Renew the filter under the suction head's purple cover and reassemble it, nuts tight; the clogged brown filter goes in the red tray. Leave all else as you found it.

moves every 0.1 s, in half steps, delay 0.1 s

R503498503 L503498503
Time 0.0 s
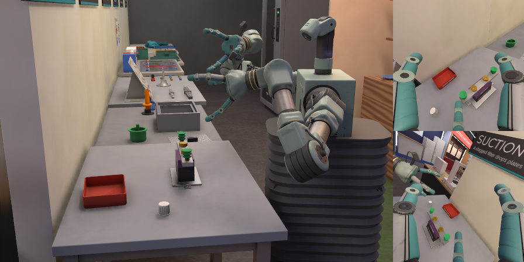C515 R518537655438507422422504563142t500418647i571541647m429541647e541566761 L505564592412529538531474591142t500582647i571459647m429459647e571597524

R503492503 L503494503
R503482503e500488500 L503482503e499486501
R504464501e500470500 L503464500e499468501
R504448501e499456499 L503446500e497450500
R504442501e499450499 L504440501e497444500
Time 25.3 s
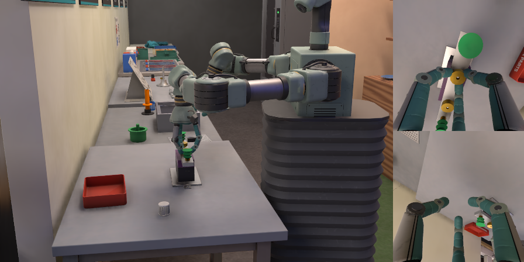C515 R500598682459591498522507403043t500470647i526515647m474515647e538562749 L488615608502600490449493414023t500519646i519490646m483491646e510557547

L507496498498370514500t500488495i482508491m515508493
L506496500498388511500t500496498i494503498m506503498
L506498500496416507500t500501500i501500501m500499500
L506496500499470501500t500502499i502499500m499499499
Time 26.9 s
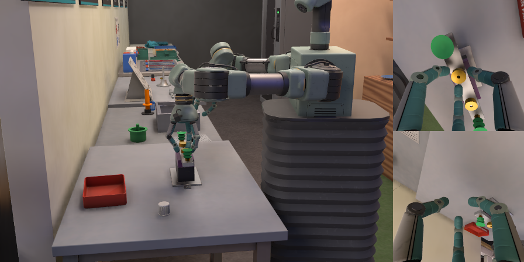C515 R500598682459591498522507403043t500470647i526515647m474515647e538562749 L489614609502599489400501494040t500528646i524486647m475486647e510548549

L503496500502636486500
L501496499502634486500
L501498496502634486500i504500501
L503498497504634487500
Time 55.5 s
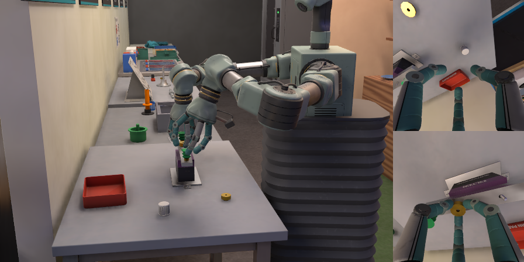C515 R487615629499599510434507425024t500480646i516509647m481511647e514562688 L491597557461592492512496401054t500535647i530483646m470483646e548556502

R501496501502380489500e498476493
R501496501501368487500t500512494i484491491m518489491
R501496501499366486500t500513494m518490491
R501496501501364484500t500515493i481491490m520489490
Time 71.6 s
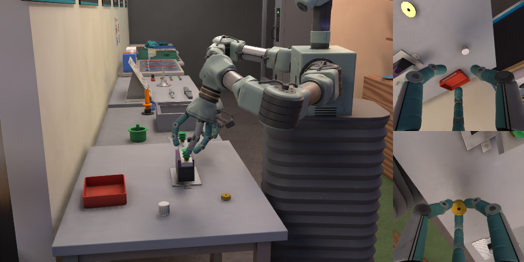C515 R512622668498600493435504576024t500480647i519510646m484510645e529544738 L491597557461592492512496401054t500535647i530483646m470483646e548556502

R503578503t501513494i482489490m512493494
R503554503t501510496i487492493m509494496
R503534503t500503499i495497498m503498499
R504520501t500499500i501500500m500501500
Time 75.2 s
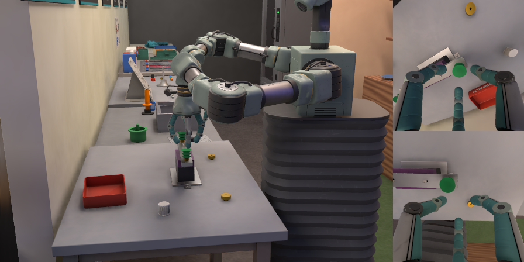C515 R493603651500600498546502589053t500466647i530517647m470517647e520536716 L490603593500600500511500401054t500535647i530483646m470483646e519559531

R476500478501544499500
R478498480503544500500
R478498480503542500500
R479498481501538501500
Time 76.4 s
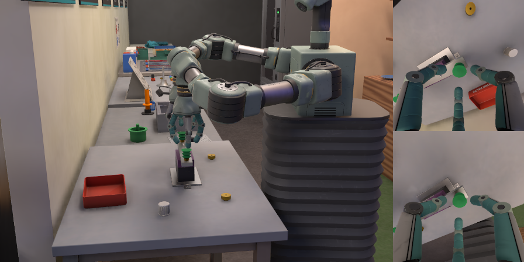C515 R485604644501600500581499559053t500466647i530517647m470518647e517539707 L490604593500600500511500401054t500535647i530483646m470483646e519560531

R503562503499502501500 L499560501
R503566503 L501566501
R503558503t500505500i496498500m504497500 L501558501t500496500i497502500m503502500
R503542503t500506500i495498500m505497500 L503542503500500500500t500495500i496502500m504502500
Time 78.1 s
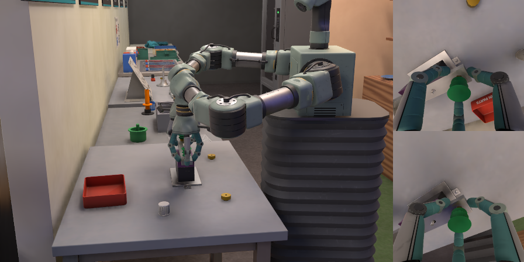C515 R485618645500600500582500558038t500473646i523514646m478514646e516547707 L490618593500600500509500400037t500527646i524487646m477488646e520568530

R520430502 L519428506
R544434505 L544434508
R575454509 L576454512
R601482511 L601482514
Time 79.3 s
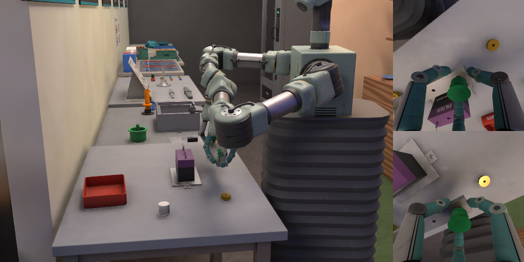C515 R514627648500600500582500558037t500473646i523514646m478514646e518555717 L519627597500600500509500400037t500526646i524487646m477488646e525580528

R504574498 L504574501
R503550500t500507498i492495497m507493497 L501550501t500493498i492504497m508503497
R501532501t500501500i499500500m501500500 L500532503t500501500i499500500m500501500
R501516501t500499500i501501500m499501500 L500516503t500501500i501499500m499499500
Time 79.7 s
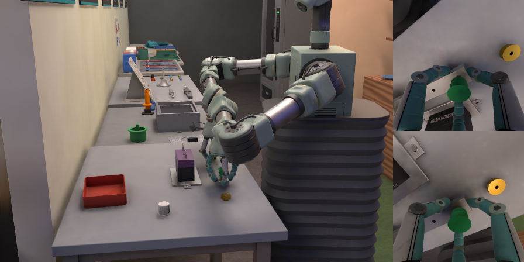C515 R515639648500600500582500558038t500473647i523514646m478514646e518562716 L520639596500600500509500400037t500527646i524487646m477488646e528586527

R500506500t500497500i502501500m498501500 L502506504t500502500i502499500m498499500
Rt500496500i503501500m497501500 Lt500503500i503498500m497498500
Rt500494500i506502500m493503500 Lt500506500i505496500m495496500
Rt500494500i506503500m492503500 Lt500506500i505495500
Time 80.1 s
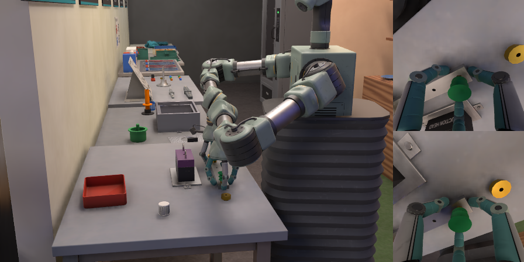C515 R515641648500600500582500558044t500469647i526516646m476516646e519564716 L520641597500600500509500400044t500530646i527486646m474487646e528587528

Rt500494500i506503500m492503500 Lt500506500i505495500
R503498503t500494499i507504500m493503500 L503496500t500505500m498498500
R503486503t500486499i514508500m486507500 L503486500i503497501m499499501
R503470503t500486499i518510499m482509499 L501468501t500498501i498501501m503501501
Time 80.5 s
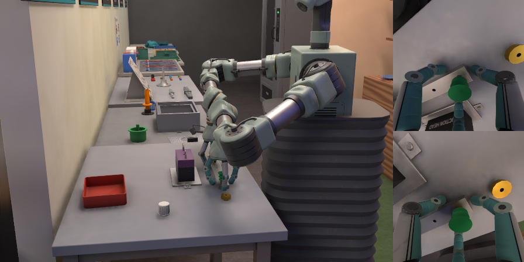C515 R515641648500600500582500558061t500461646i533519646m467519646e519564716 L520641597500600500509500400056t500537646i532481646m470483646e528587527

R501438501t500492500i510506500m490505500 L501436501t500496500
R501410501i502501500m498501500 L501406501t500495500i496503500
R500386497500496500500i497498501m503499501 L501382499499502501500i497502499m503502499
R495374490500490500500 L497370494t500493498i491506497m510505497
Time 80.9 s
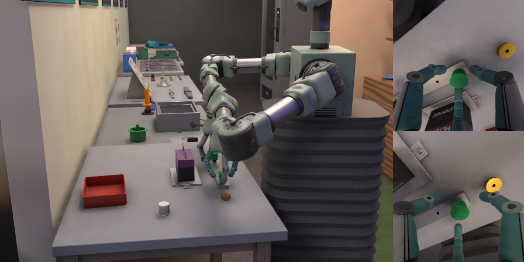C515 R515630648500600500582500558086t500451646i545526646m455525646e518554717 L519630597500600500509500400050t500533647i529483647m473485647e525579528

R486380477500480500500 L491366483499506504500t500498499i497502499m503502499
R476396464501468499500m501500500 L482372470498512509500t500494499i492505498m507504498
R467426453501460499500 L468392449495520514500t500502501i503498501m495497501
R463452448500456500500 L454418431492526520500
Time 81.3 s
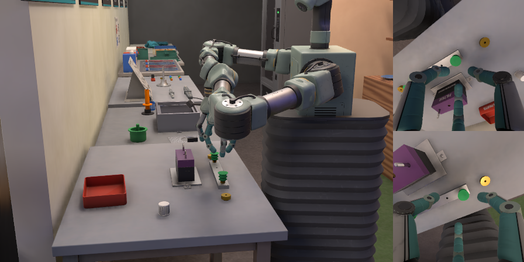C515 R512612644500600500575500566082t500451646i543525647m457525647e518543714 L517610594497600500506500400038t500529645i524486645m479488645e523567526

R465476446500456500500 L445450415490532526500
R463488448500454500500 L439474410489534527500i502499501m497498501
R463496448499454501500 L436488407486536528500
R463498448499454501500 L436492407484534526500
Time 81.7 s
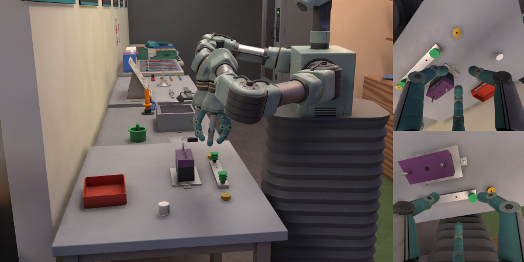C515 R505606634501600500551499586082t500451646i543524647m458525647e516537701 L506599578481598496486493401046t500531646i527484646m474485646e534554512

R462498449499454501500 L439492410483532528500
R462498449500454500500 L445492418483530525500
R463498448499454501500 L459492435487524520500
R463498448499454501500 L471494458491516513500
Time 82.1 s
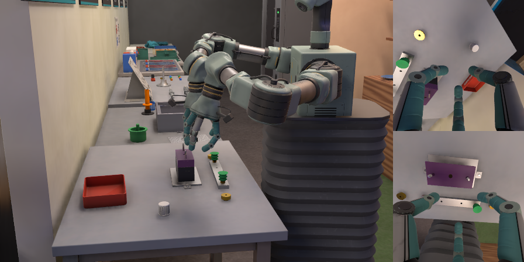C515 R497606624501600500525499597082t500451646i543524647m458525647e516536690 L494598562465593492469481407046t500531646i527484647m473485646e546554503

R463500448499454501500 L486496479495508509500
R464504451500456500500
R471510460500464500500
R482512473499474501500
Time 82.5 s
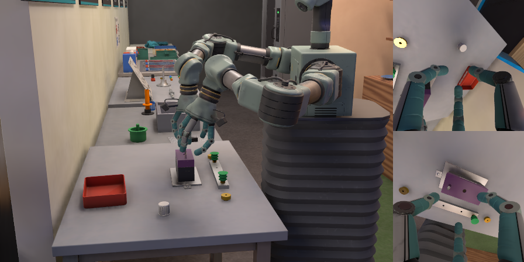C515 R491607614501600500498500600082t500451646i543524647m458525647e516537678 L491597557460591492465476409046t500531646i527484647m473485646e548554502

R491508486
L503496503
hold
hold
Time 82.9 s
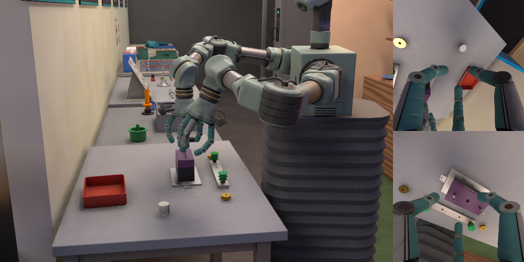C515 R488609611500600500489500599082t500451646i543524647m458525647e516538676 L491598558460591491465476409046t500531646i527484647m473485646e548554502

R503498503500500500500
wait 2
R503508503
R503520503
R501542501
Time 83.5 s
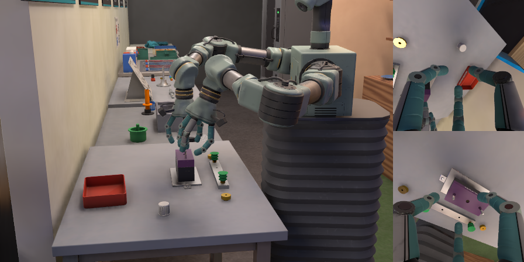C515 R488610612500600500489500599082t500451646i543524647m458525647e516539676 L491597557460591491465476409046t500531646i527484647m473485646e548554502

R501560501
R501564501
R503558503t500504501i496498500m504498500
R503542503t500505501m504497500
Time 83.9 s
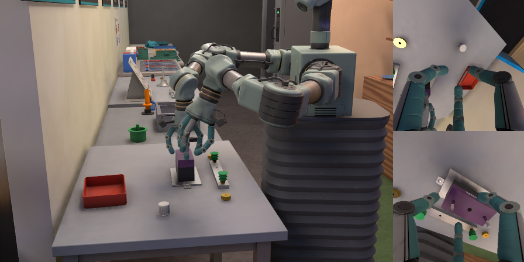C515 R488621611500600500489500599081t500452646i542524647m458524647e515546675 L491598557460591491465476409046t500531646i527484647m473485646e548554502

R504526501t500505500i496498500m504497500
R504512501t500505500i496498500m504497500
Rt500505500i496497500m505498500
Rt500505500i496497500m505498500
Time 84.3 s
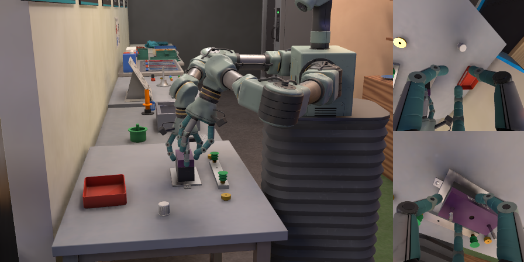C515 R488625611500600500489500599070t500458647i538522647m463521647e515549675 L491597557460591491465476409046t500531646i527484647m473485646e548554502

Rt500505500i495497500m505497500
Rt500505500i495498500m505497500
Rt500505500i500500499m501500500
R501494501t500504499i494497499m505497499
R503486503t500508497i487493496m512493496
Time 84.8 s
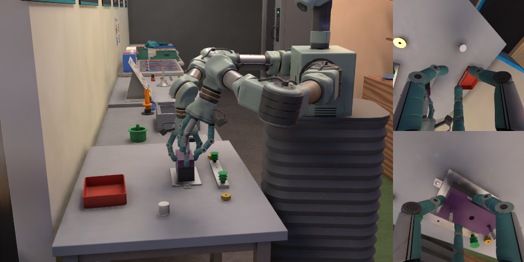C515 R488625611500600500489500599062t500463647i536520647m466520647e515549675 L491597557460591491465476409046t500531646i527484647m473485646e548554502

R503474503t500512496i481489494m519489493
R503458503t500513496i481490494
R503446503
R503438503m518491495
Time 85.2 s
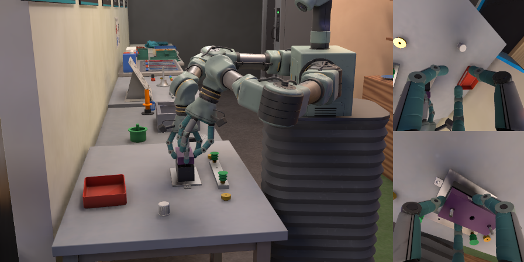C515 R488622611500600500489500599058t500464646i534518646m467518646e515547675 L491598557460591491465476409046t500531646i527484647m473485646e548554502

R503436503t500512497 L503496506
R502432507501500501500e506466503 L502500515500500497500
R502428518500498503500 L500502530501500493500
R500432551499500510500 L497508560502500489500
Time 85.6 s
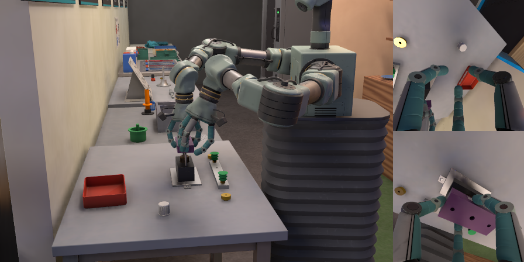C515 R488610612500600500489500599058t500465646i534519646m467518647e516538677 L491598559461592492465476409046t500531646i527484647m473485646e546554503

R499446588499500516500 L494510589503500484500
R496466615500500521500 L493516615503500479500
R496484629500500524500i482492495m519492494 L492518628505500477500
R496494629498500526500 L492520633504500474500
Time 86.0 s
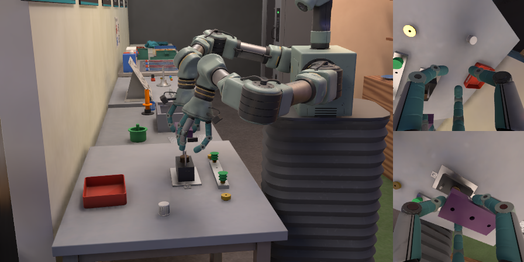C515 R487601627490599499489499599058t500465646i534519646m467518647e517531696 L490600574471595493462482409046t500531646i527484647m473485646e530555516

R498496628498500526500 L494520632507500474500
R499496626500500524500 L492520631507500474500
R498498628500500524500 L492520631506502476500
R498502628500500524500 L492518625505500477500
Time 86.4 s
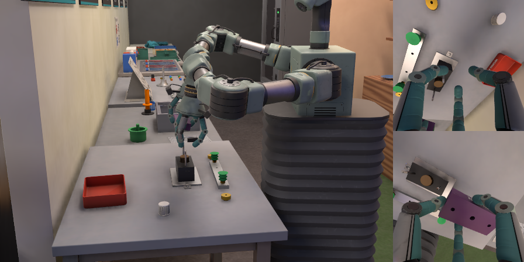C515 R485601650474597498489499599058t500465646i534519646m467519647e523529719 L489605598486599497460492409046t500531646i527484647m473485646e515557536

R496512623500500524500 L494516614505500480500
R499534602501500520500 L497512587503500484500
R501552576499500516500 L499508558504500490500
R502554542500500508500 L500502527503500494500
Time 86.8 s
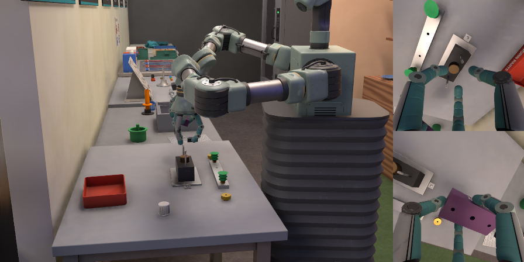C515 R484604668462593498489498599058t500465646i534519646m467519647e529531734 L488608615498600499460498408046t500531646i527484647m473484646e510559549

R502542518 L500500508
R501522501
hold
hold
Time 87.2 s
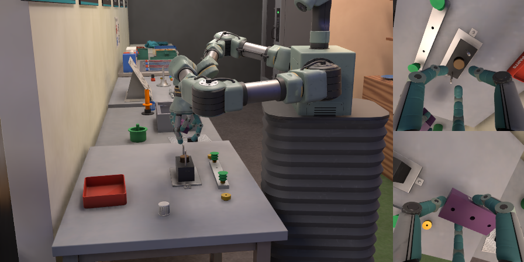C515 R484612674459591498489498599058t500465646i534519646m467519647e531538739 L487608619501600500460500408046t500531646i527484647m473484646e508560553

hold
Rt500511497i481492495m519492494
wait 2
L503498497
R503496497
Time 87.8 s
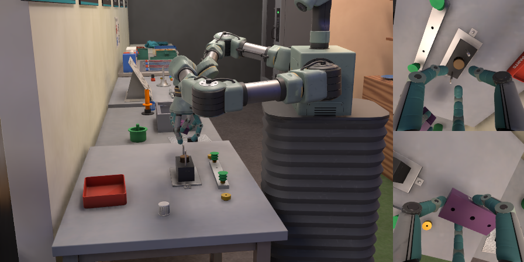C515 R484612674459591498489498599058t500465646i534519646m467519647e531538739 L487608619500600500460500408046t500531646i527484647m473484646e508560553

L503498497
hold
R501496499m520493494
hold
hold
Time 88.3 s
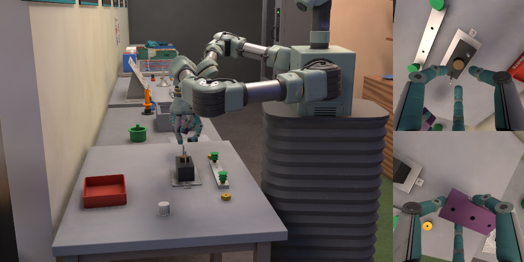C515 R484612674459591498489498599058t500465646i534519647m468519647e531538738 L487609619500600500460500408046t500531646i527484647m473484646e509560553

L503508500
L501520499
Ri480492494 L501544499
L501562499
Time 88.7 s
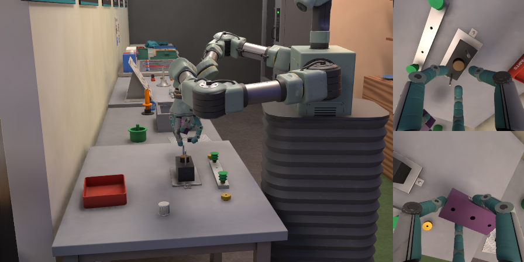C515 R484612674459591498489498599058t500466646i534519647m468519647e531538738 L487612619500600500460500408046t500531646i527484647m473484646e509563552

L504568498
L504560498t500497500i497502500m503502500
L503544500t500496500i496502500m504502500
L503528500t500496500i496502500m504502500
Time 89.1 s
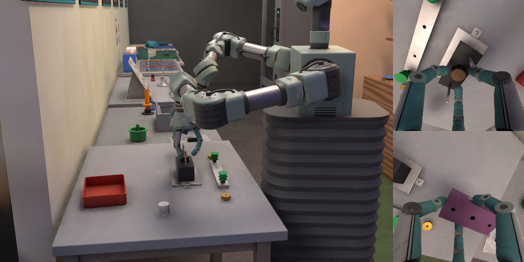C515 R484612674459591498489498599058t500466646i534520647m468519647e531538738 L488623618501600500460500408041t500528646i525486647m475486646e510570552

L501512499t500496500i496502500m504503500
L503504500t500496500i496502500m504503500
Lt500496500i496503500m504503500
L503498500t500496500i496503500m502501500
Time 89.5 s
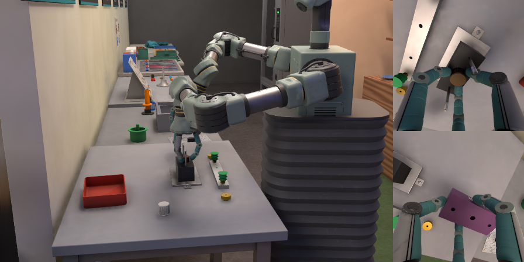C515 R484612674459591498489498599058t500466646i534520647m468519647e531538738 L487625619500600500460500408032t500524646i520488647m479488647e510571552

Lt500496500i496503500m500499500
Rt500510497i479493494 Lt500496501i499500500
Lt500489495i484509492m517510492
Lt500479488i472516481m530517481
L503490500t500477486i469518478m532519478
